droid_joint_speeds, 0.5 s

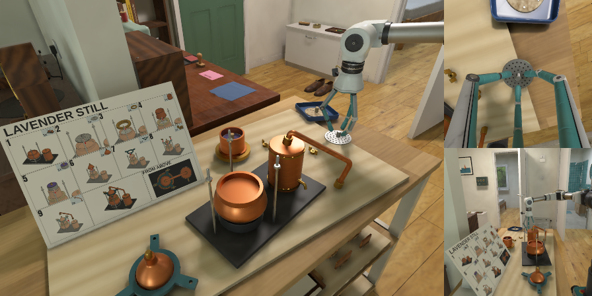R joints 89 79 -90 90 -92 84 -19, 502 -477 806, 0 0 -100, -86 -50 0, 34, tips 0 -23 199, 20 11 200, -20 12 200. Torso joints 267. Base. Camera 145 322 1329, 63 -51 -58, -66 -75 -7

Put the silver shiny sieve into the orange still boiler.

[-0.04, -0.01, -0.01, -0.01, -0.01, -0.05, 0.00, 0.81, 0.000, 0.000, 0.000, 0.000, 0.000, 0.000, 0.000, 0.000, 0.000, 0.000, 0.000, 0.000, 0.000]
